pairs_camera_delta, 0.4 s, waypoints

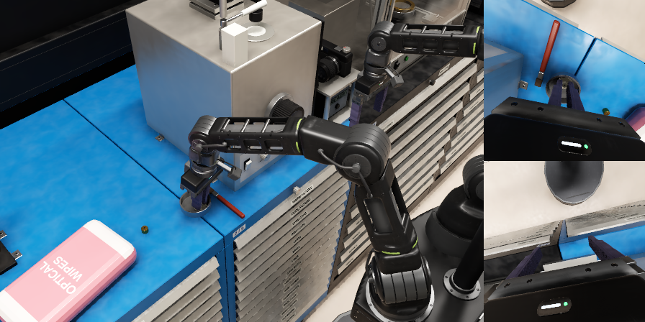R 366 -133 1447, 1 71 70, -72 50 -49, 110. L -110 105 1270, -13 62 77, -58 58 -57, 13. Camera 996, -1 -71 -70

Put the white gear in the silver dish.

R: position x=+0 y=+0 z=+0 rotation rx=+0.0 ry=+0.0 rz=+0.0 | L: position x=+1 y=+3 z=+2 grip=+10
